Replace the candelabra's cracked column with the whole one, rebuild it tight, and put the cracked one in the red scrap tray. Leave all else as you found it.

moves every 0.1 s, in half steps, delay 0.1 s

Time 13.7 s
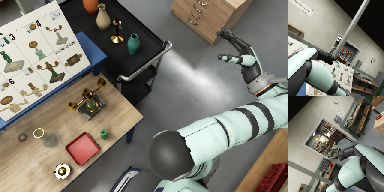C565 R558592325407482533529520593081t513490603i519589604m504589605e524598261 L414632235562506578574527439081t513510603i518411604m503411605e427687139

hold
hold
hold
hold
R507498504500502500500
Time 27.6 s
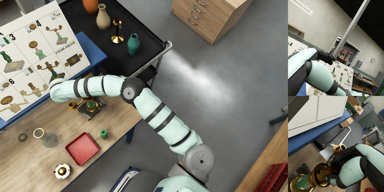C565 R456721349500600500569500572018t513525604i521556605m505555605e509651320 L414632235562506578574527439081t513510603i518411604m503411605e427687138

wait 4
R504496501500492500500
R504496501500474500500
R504498501500448500500
R503498502500420500500
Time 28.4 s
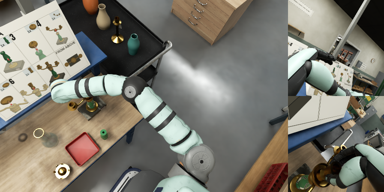C565 R456721349501600500558500581018t513525604i520555605m505555605e513649323 L414632235562506578574527439081t513510603i518411604m503411605e427687138

R503496502499402502500
R503498502499394502500
R502498501499394502500
R502496501499396502500
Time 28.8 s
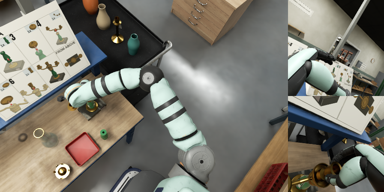C565 R456721349501600500488500599018t513524604i520555605m505555605e530649335 L414632235562506578574527439081t513510603i518411604m503411605e427687139

R502496501499396502500e584518536
R503498499499396502500
R503498499499396502500
R503498499499400502500
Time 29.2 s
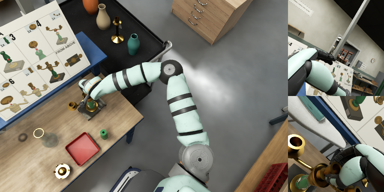C565 R456721349501600500421501561018t513524604i520555605m505555605e546653341 L414632236562506578574527439081t513510603i518411604m503411605e427687139

R500496500499404502500
R500496500499404502500e511562509
R500498500499400502500
R500498500497396501500
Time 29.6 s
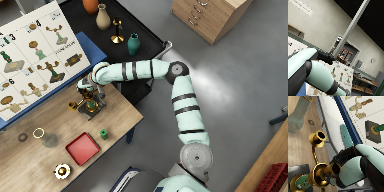C565 R456720349501600501400501501018t514524604i520555605m505554605e550660343 L414632235562506578574527439081t513510603i518411604m503411605e427687139

R501496498497396501500
R499496497499394502500
R499496497499398502500e386542452
R502496497497416501500
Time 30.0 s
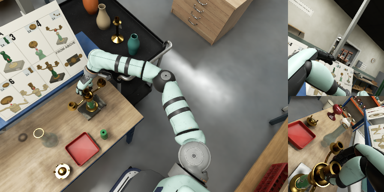C565 R456720350500600501429501429018t515525604i521556605m505554605e537672340 L414632236562506578574527439081t513510603i518411604m503411605e427687139

R503498495498438499500e391506436
R503498495501466498500
hold
R506498494
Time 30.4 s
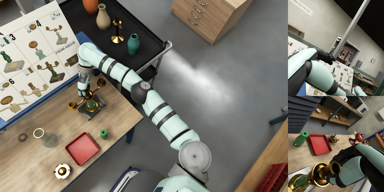C565 R455720350499600500469500405018t515525604i521556605m505554605e518675330 L414632235562506578574527439081t513510603i518411604m503411605e427687138

R506498494498500499500
R505498496
Rt498515495
hold
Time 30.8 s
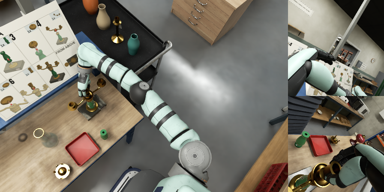C565 R455720350500600500469500405018t515525604i521556605m505554605e517675329 L414632235562506578574527439081t513510603i518411604m503411605e427687138

Rt499510497i499495499m500495498
R505498496500504500500t500503500i500499500m500499500
R505498496500512500500t501500500i500501500m500501500
R504498498500530500500t501499500i500502500m500502500e545524527
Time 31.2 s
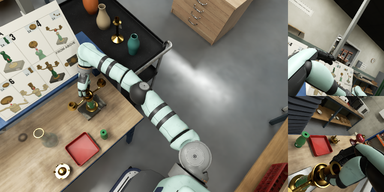C565 R455720349500600500467500406019t514523605i521555605m505554605e520676331 L414632235562506578574527439081t513510603i518411604m503411605e427687138

R503498499500554500500t501499500i500503500m500503500
R504496501500578500500t501499500i500503500m500503500
R507496500499596502500t500496500i500505500m500506500
R506496499501602503500t500495499i500503500
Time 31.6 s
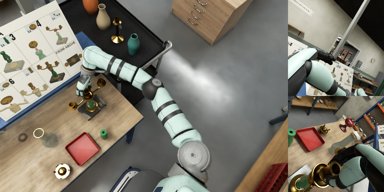C565 R455720350502600501428502431025t514521605i521559605m505558605e539681340 L414632235562506578574527439081t513510603i518411604m503411605e427687138

R504496498501602503500t499496500
R501498498498602503500i499501500m500501500
R501498498498602503500t499500500
R501496498499602502500
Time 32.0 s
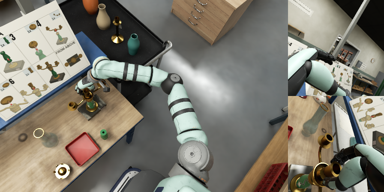C565 R456721349501600500400501501033t514516605i520561605m505562605e552677343 L414632235562506578574527439081t513510603i518411604m503411605e427687139

R501496498500602500500
R501496498500602500500
R501496498502604501500
R500496500503604499500
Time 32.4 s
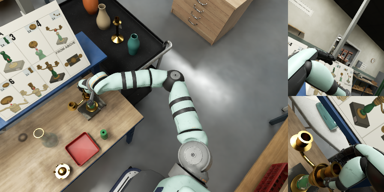C565 R456721349500600499423501564032t513517604i520562605m505562605e548673343 L414632235562506578574527439081t513510603i518411604m503411605e427687139

R502496501501602498500
R503496499501602498500
R503496499502602497500e411470461
R503496499502600497500
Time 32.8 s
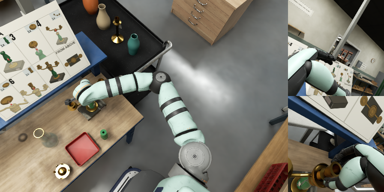C565 R456721349499600499499501600032t513517604i520562605m505562605e528668336 L414632235562506578574527439081t513510603i518411604m503411605e427687139

R502498497501592496500e412448445
R503500495499578497500e412418433
R503492499501564498500e422416423 Le499502502
R502484504502540501500e448452444
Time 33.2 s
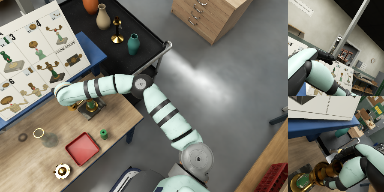C565 R456722349500600500560500580032t513517604i520562605m505562605e511653323 L414632235562506578574527439081t513510603i518411604m503411605e427687138

Re479486477
R503494502500502500500
hold
hold
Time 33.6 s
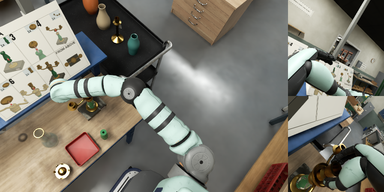C565 R456721349500600500569500572032t513517604i520562605m505562605e509651320 L414632235562506578574527439081t513510603i518411604m503411605e427687139

Rt500502500i500499500m500498500
Rt500505500i500495500m500495500
Rm500495500
Rt500504500i500495500m500495500
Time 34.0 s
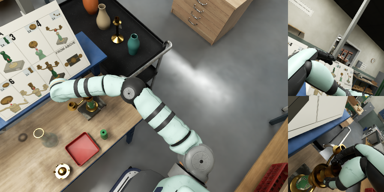C565 R455720349500600500569500572027t513520604i520559605m505559605e509651320 L414632235562506578574527439081t513510603i518411604m503411605e427687139

Rt500504500i500495500m500495500
Rt500504500i500495500m500499500
Rt500501500i500499500m500499500
Rt500508498i500498499m500496498
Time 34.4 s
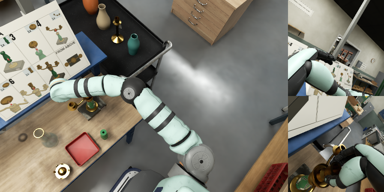C565 R456720349500600500569500572021t513523605i520556606m505556606e509651320 L414632235562506578574527439081t513510603i518411604m503411605e427687139

Rt501514496i499495498m500492497
Rt501512496m500493497
Rt500512497i499494499m500492498
Rt500511497
hold
R504496498500486500500m499493497
R503496499500468500500
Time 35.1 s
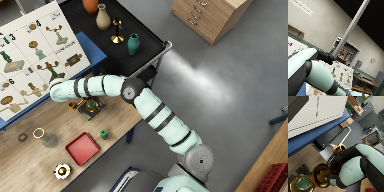C565 R456720349500600500566499575019t514524604i520555606m506555606e509651320 L414632235562506578574527439081t513510603i518411604m503411605e427687139

R504498501499440502500t500513496i499493498
R504498501499412502500m500493497
R504496501500398500500t500515495m500492497
R504496501500396500500t500516495i499492498m500491497
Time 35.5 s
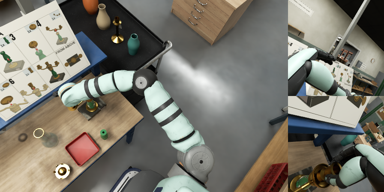C565 R455720349500600500522500598018t514524604i520555605m505555605e518648327 L414632235562506578574527439081t513510603i518411604m503411605e427687139

R504498501499394502500t500517495
R504498501499394502500e587516542
R504496501499396502500
R504496501499396502500
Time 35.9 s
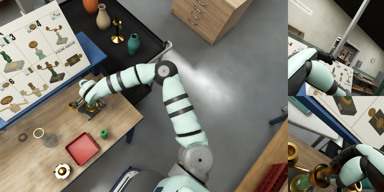C565 R456720349501600500445500584018t514524604i520554606m505555605e536650337 L414632235562506578574527439081t513510603i518411604m503411605e427687139

R504498501499396502500
R504498501499400502500
R502496501499404502500e521544511
R501498503500402500500
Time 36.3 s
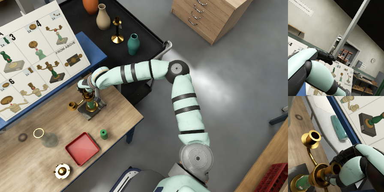C565 R456720349501600500403501522018t514524604i520555606m505555606e549655342 L414632235562506578574527439081t513510603i518411604m503411605e427687139

R503498502499400502500
R502496501496396502500
R502498501497394501500
R500496500499394502500e396548466
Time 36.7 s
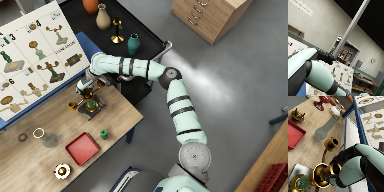C565 R456720349501600501420501440018t515524604i520555606m505555606e541670341 L414632235562506578574527439081t513510603i518411604m503411605e427687139

R500496500499404502500t497516494i499491497e382542450
R501498498498422499500
R503500495499446497500e402502438
R504498493501474498500
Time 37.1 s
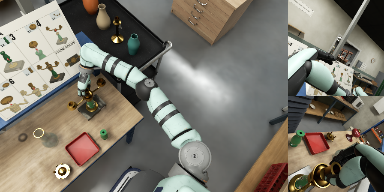C565 R455720350499600500467500406018t514524604i520554605m505555606e519675330 L414632235562506578574527439081t513510603i518411604m503411605e427687139

hold
R504498498
hold
hold
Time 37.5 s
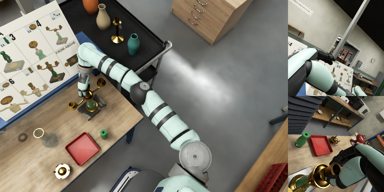C565 R456720350500600500470500405018t514524604i520554605m505555606e517675329 L414632235562506578574527439081t513510603i518411604m503411605e427687139

R502498497500504500500t499508498i499496499m500496498
R502498497498510499500t500501500i500500501m500499500
R504498498498528499500t500499500i500501500m500501500e536520521
R504498498500548500500t500499500i500502500m500502500
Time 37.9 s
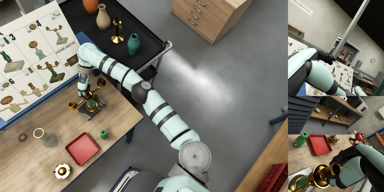C565 R456720349500600500464500407020t514523604i520555606m505555606e519676330 L414632235562506578574527439081t513510603i518411604m503411605e427687139

R504498501499574502500t500499500i500502500m500502500
R504498501499594502500t500498500i500503500m500503500
R506498499499602502500t500495500i500506500m500505500
R505498496499602502500t499495500i500505499
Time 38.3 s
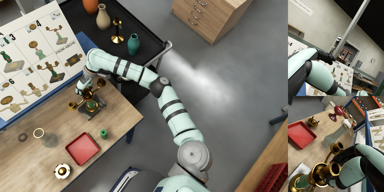C565 R456720350501600502413502451026t514520604i520559606m505559606e543681341 L414632236562506578574527439081t513510603i518411604m503411605e427687138

R502498497496602502500t499497500
R502498497496604502500i500501500
R502500497499602502500
R499498497499602502500
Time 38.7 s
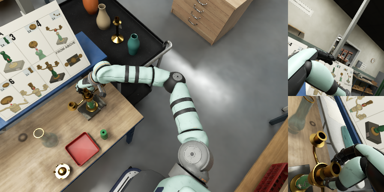C565 R456720349501600500404501526033t513517604i520562605m505562606e552675343 L414632235562506578574527439081t513510603i518411604m503411605e427687139

R501498498500602500500i500499500
R503498499500604500500
R503498499500604500500
R503498499501604498500
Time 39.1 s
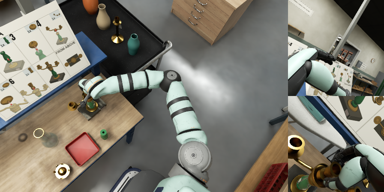C565 R456720349499600499442501581032t513517604i520562605m505562606e546673342 L414632235562506578574527439081t513510603i518411604m503411605e427687139

R501498498502604497500
R501498498501602496500e410468463
R503498499501598496500
R504498498501594496500e414458449
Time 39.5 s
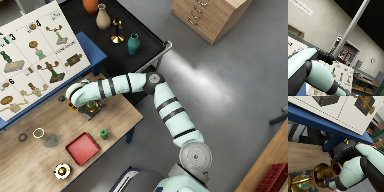C565 R456721349499600499524501597032t513517604i520562605m505562606e525667334 L414632235562506578574527439081t513510603i518411604m503411605e427687139

R503500495501582496500e414426434
R504496498501568498500e417412422 Le500502500
R502486504502546501500e442440436
R501484503502520501500
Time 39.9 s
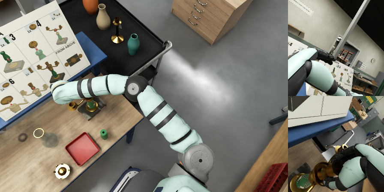C565 R456721349500600500566500575032t513517604i520562605m505562606e512654323 L414632235562506578574527439081t513510603i518411604m503411605e427687138

R504494501
hold
hold
hold
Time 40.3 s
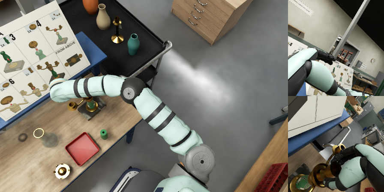C565 R456720349500600500569500572032t513517604i520562605m505562606e509651320 L414632235562506578574527439081t513510603i518411604m503411605e427687138

Rt500503500i500496500m500496500
Rt500505500i500494500m500494500
hold
Rt500504500i500494500m500494500
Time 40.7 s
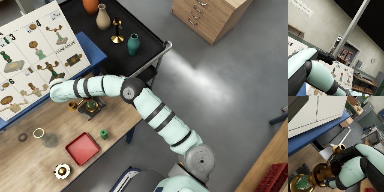C565 R455720349500600500569500572024t513521604i520557606m505557606e509651320 L414632235562506578574527439081t513510603i518411604m503411605e427687138

Rt500504500i500499500m500494500
Rt500504500m500499499
Rt500503499i499496499m500497498
Rt500509497i499492498m500495497
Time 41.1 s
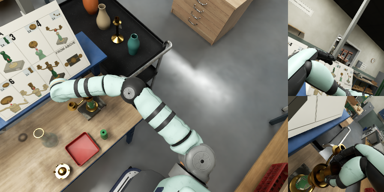C565 R456720349500600500569500572021t513522605i521556606m505555606e509651320 L414632235562506578574527439081t513510603i518411604m503411605e427687138

Rt501512497i499491498m500492498
Rt501512497m500492498
Rt501513496i498491497m500492497
Rt502515495i498491497m500492496
R503496499500496500500t502516495
R503496499500480500500i498491497
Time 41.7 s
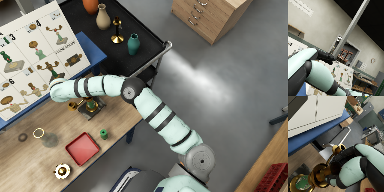C565 R456720349500600500569500573018t513523604i520555605m506554605e509651320 L414632235562506578574527439081t513510603i518411604m503411605e427687138

R503496499499460502500m499492497
R503496499499432502500
R502496501500406500500
R503496499500396500500
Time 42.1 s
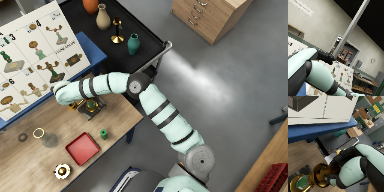C565 R456720349500600500535500594018t513524604i520555605m505554605e519647328 L414632235562506578574527439081t513510603i518411604m503411605e427687138

R503496499499396502500
R503496499499396502500
R503496499499396502500
R503496499499396502500
